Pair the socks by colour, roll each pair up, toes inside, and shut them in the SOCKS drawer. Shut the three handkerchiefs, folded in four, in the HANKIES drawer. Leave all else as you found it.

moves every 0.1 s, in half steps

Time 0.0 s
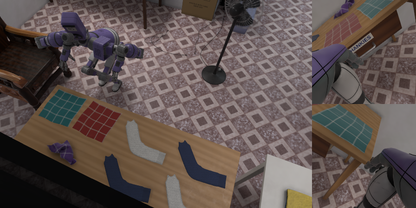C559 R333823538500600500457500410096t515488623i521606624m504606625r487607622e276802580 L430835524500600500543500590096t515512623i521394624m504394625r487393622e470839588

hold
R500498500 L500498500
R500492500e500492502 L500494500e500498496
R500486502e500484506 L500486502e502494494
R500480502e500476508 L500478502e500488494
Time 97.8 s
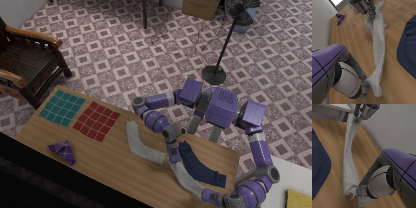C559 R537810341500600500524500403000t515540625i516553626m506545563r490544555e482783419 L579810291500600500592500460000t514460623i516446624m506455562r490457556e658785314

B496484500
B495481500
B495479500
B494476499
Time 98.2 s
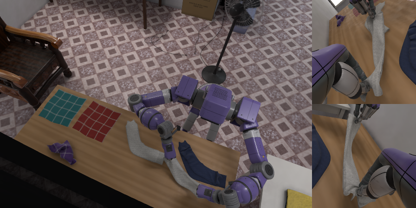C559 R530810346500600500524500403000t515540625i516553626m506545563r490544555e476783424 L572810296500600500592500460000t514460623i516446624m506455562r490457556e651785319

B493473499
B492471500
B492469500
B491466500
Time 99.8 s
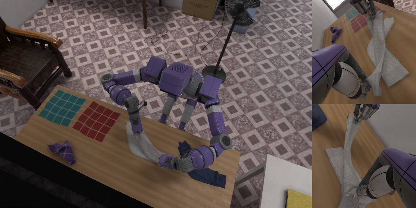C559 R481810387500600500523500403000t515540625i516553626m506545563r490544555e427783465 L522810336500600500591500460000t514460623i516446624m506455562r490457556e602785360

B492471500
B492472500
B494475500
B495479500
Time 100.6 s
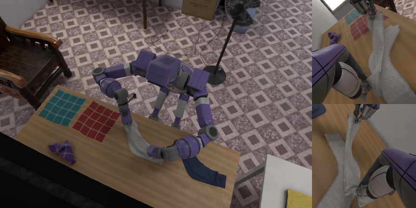C559 R465810400500600500523499403000t515540625i516553626m506545563r490544555e412783478 L507810349500600500591500459000t514460623i516446624m506455562r490457556e586785372

B498495500
hold
hold
hold
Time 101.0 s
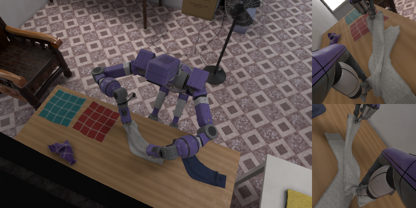C559 R464810401500600500523500403000t515540625i516553626m506545563r490544555e411783479 L506810350500600500591500459000t514460623i516446624m506455562r490457556e585785373

hold
hold
hold
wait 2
R490506498 L492506497
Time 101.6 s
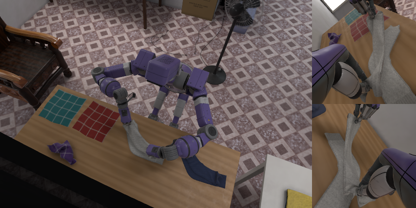C559 R464810401500600500523500403000t515540625i516553626m506545563r490544555e411783479 L506810350500600500591500459000t514460623i516446624m506455562r490457556e585785373

R481514493 L484514494
R474524492 L480524494
R472530493500498500500 L478530495500498500500
R480536496 L485536496
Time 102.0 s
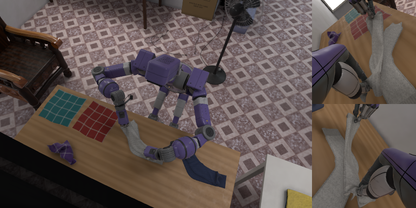C559 R459814400500600500523500403000t515540625i516553626m506545563r490544555e411785482 L502814349500600500592500460000t514460623i516446624m506455562r490457556e582787373

R491540500 L493540499
R506542508 L506542508
R518544516 L519544517
R525544519 L523544520
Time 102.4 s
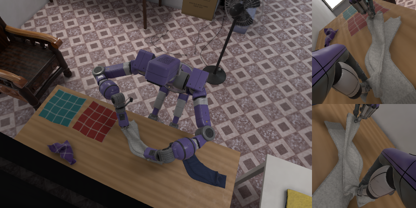C559 R460823401500600500524500403000t515540625i516553626m506545563r490544555e411788485 L503824351500600500592500460000t514460623i516446624m506455562r490457556e584792375

R523542520 L525542519
R522542518 L522542518
R519542517 L519542517
R518540516 L518540514
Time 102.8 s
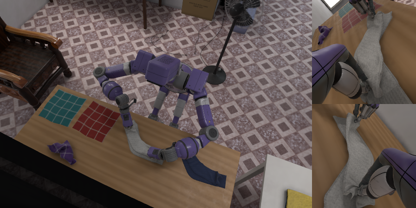C559 R465833405500600500524500403000t515540625i516553626m506545563r490544555e412792487 L508833355500600500592500460000t514460623i516446624m506455562r490457556e591797377

R515536513 L515536513e525510510
R511530510 L513530509
R508520507 L507518506
R504510503 L504510505
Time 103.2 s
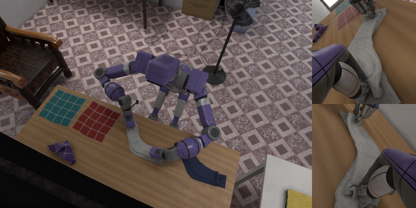C559 R468839408500600500524500403000t515540625i516553626m506545563r490544555e412795489 L510839357500600500592500460000t514460623i516446624m506455562r490457556e595799379

L503504501
R500500500
hold
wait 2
R500502500
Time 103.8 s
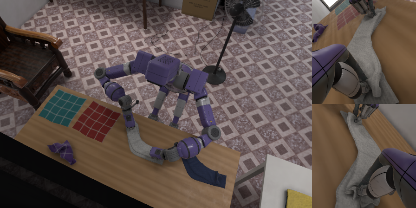C559 R468840408500600500524500403000t515540625i516553626m506545563r490544555e413795489 L511840357500600500592500460000t514460623i516446624m506455562r490457556e595799379

L500502500
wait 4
L500502500
R500502500
hold
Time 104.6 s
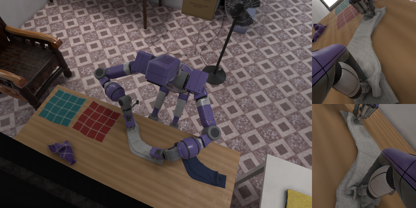C559 R468840408500600500524500403000t515540625i516553626m506545563r490544555e413795489 L511840357500600500592500460000t514460623i516446624m506455562r490457556e595800379

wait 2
R501500502t503528487i505474487m500500501r500499501 Lt504479491i504520491m500500501r500500501
R500500504t502509495i502492496m500499505r500498504 L504500498t502495497i501505497m500502504r500502504
R498500505t501488499i499515500m500498508r500498507 L505500497t501514501i499487501m500502509r500503507
R498500505t500480499i498521499m500500506r500500507 L505500497t501520501i498481501m500501506r500501506
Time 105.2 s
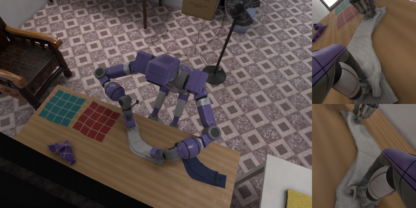C559 R468840408500600500524500403000t515538624i517555625m506544567r490542560e412795489 L511840357500600500592500460000t514462623i516444624m507457567r490459560e595800379

R498500505t500478500i498522499m500500503r500499506 L505500497t501522502i499480502m500500503r500501506
R498500505t500488500i499511500m500500502r500499504 L507500497t500511500i499488500m500500502
R499500507t500497500i500502500m500500502 L507500497t500503500i500497500
R499500507m500500504 L505500497m500500504
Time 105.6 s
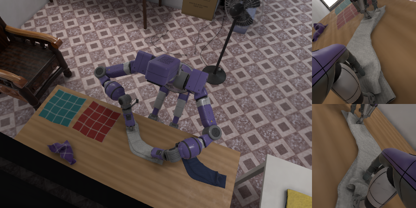C559 R467840410500600500524500403026t515519624i515575625m506544571r490541566e412794491 L513840356500600500592500460025t515481624i515424625m507457571r490460566e596799380

R499502507i500499500m500500503 L505500497i500502500
R498502505 L505500497i500501500
R498500505 L507502497
R499500507 L507502497
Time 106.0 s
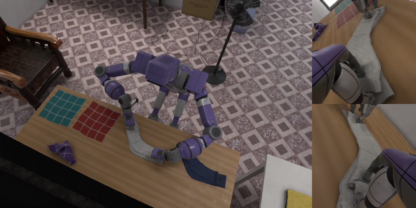C559 R467840411500600500524500403025t515519624i515575625m506543574r490541566e412794492 L514840355500600500592500460024t515481624i515425625m507457574r490460566e597799380

R499502507 L505500497
R498502505 L506500499
R497500504
R499500503 L502502499
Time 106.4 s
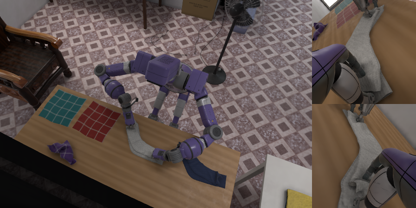C559 R467840412500600500524500403025t515519624i515575625m506543574r490541566e412793494 L515840355500600500592500460024t515481624i515425625m507457574r490460566e598799380

Li500501500
hold
hold
R499480498 L500482500
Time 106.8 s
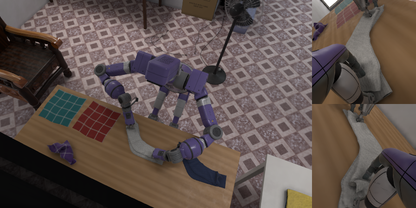C559 R467840413500600500524500403025t515519624i515575625m506543574r490541566e412793494 L515840355500600500592500460024t515481624i515426625m507457574r490460566e598799380

R498458496 L500460500500498500500
R497448493 L504442500500492500500
R494448492 L514436498500486500500
R487452491 L537436494500478500500
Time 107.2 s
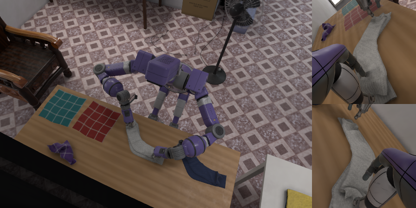C559 R465829411500600500524500403024t515519624i515574625m506543574r490541566e411789492 L517827355500600500595500468024t515481624i515426625m507457574r490460566e600795379

R482464491 L554446492500474500500
R483478493501500502500 L558460492500478500500
R487490495 L548476495500486500500
R492498497 L529490495500492500500
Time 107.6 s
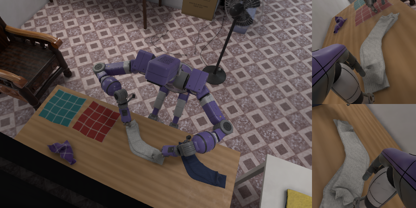C559 R462825410500600500524500403024t515519624i515574625m506543574r490541566e411787492 L529820353500600499598500482024t515481624i515426625m507457574r490460566e611790383

hold
hold
L500500500
L500498500
R500502500 L500494500
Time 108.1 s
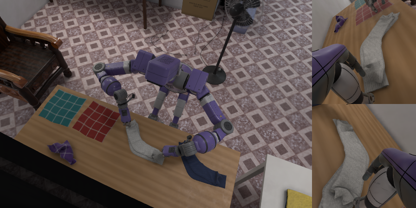C559 R462825410500600500524500403024t515519624i515574625m506543574r490541566e411787492 L529820353500600500598500482024t515481624i515426625m507457574r490460566e612790384

Re502488504 L500486500e493506503
Re503480505 L500476500e486508504
Re503480505 L500472500e486500504
Re504480505 L500468500500500500500e486492504
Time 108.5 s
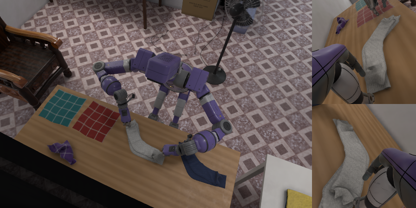C559 R462825410500600500524500403024t515519624i515574625m506543574r490541566e411784493 L529815353500600499598500482024t515481624i515426625m507457574r490460566e610791384

Re505478506 L500466500e486486504
Re505476506 L500466500e487484506
Re504478505 L500470500e486486504
R500500500e504482503 L500474500e488488503
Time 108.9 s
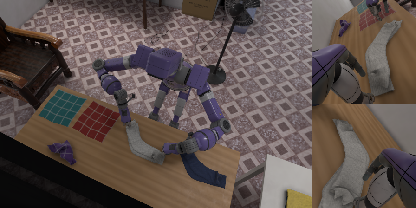C559 R462825409500600500524500403024t515519624i515574625m506543574r490541566e412779494 L529807353500600499598500482024t515481624i515426625m507457574r490460566e607787385

R500498500e504486503 L498482501e490494502
L500490500e490502502
Le492508502
R500500500
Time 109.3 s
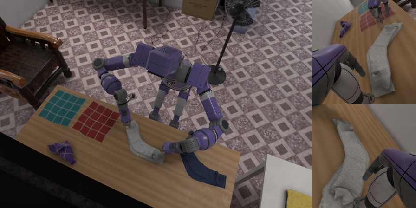C559 R462825410500600500524500403024t515519624i515574625m506543574r490541566e413777494 L529805353500600499598500482024t515481624i515426625m507457574r490460566e605788386

hold
hold
hold
R496500502 B500501500
R494500501 B500503500
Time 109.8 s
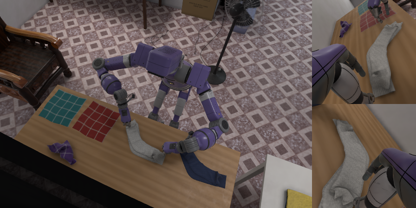C559 R462825410500600500524500403024t515519624i515574625m506543574r490541566e413777495 L529805353500600499598500482024t515481624i515426625m507457574r490460566e605788386

R492500502 B499504500
R490500502 B499506500
R486500504 B499507500
R485498505 B499508500
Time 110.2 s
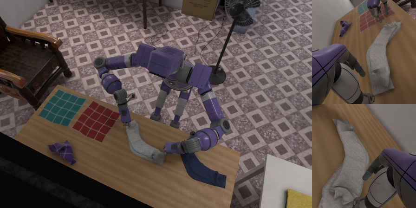C559 R462825409500600500524500403024t515519624i515574625m506543574r490541566e415776496 L532805352500600499598500482024t515481624i515426625m507457574r490460566e608788385

R482498504 B498509500
R480500505 L500500500 B498510500
R479500508 B498511500
R475500508 B498512500
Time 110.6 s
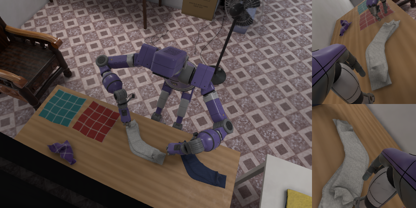C559 R462825410500600500524500403024t515519624i515574625m506543574r490541566e419774498 L536805351500600499598500482024t515481624i515426625m507457574r490460566e612788384

R473500508 B498513500
R473500508 B498514500
R473500508 B498515500
R470500507 B498515500
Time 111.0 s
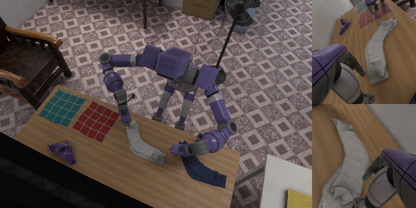C559 R462825410500600500524500403024t515519624i515574625m506543574r490541566e425771501 L542805349500600499598500482024t515481624i515426625m507457574r490460566e618788382

R469500508 B497516500
R469500508 B497516500
R467500509 B497516500
R467500509 B497516500
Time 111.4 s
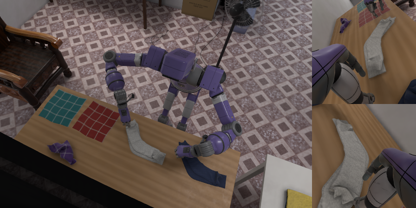C559 R461825410500600500524500403024t515519624i515574625m506543574r490541566e432768503 L549805347500600499598500482024t515481624i515426625m507457574r490460566e625788380

R467500509 B497516500
R468500511 B498516500
R471500509 B498516500
R469500508 B498516500
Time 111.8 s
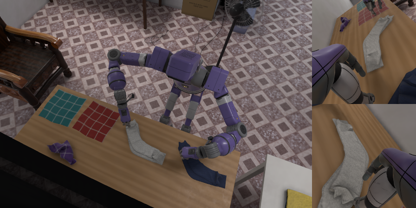C559 R461825410500600500524500403024t515519624i515574625m506543574r490541566e440766505 L556805345500600499598500482024t515481624i515426625m507457574r490460566e632788378

R470500507 B497515500
R472500507 B497514500
R473500508 B498513500
R475500508 B498512500
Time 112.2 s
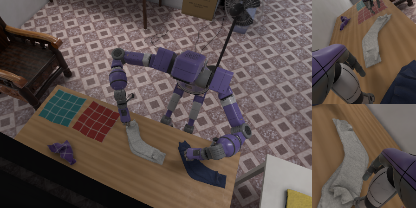C559 R461825410500600500524500403024t515519624i515574625m506543574r490541566e446764505 L562805344500600499598500482024t515481624i515426625m507457574r490460566e638788376

R475502508 B498512500
R479500508 B498511500
R483498506 B498510500
R482500504 B499509500
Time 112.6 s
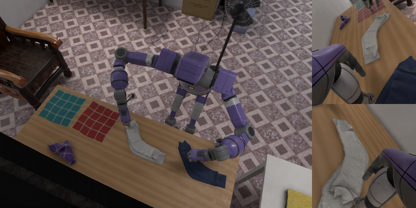C559 R461825410500600500524500403024t515519624i515574625m506543574r490541566e451763506 L567805342500600499598500482024t515481624i515426625m507457574r490460566e643788375

R484500503 B499507500
R486500502 B499506500
R490500502 B499505500
R495500503 B500504500
